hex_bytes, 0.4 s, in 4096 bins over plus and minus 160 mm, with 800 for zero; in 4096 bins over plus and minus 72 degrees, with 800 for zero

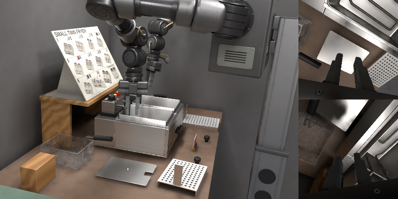R 18 386 1572, -12 99 -8, 55 0 -84, 23. L -43 399 1148, 0 99 -13, 100 0 3, 23. Base. Camera 1378, 2 29 96, 100 -6 0

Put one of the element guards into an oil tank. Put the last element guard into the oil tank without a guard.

A788449507727BD542CA4414910A2976E7B74AECA3800800800
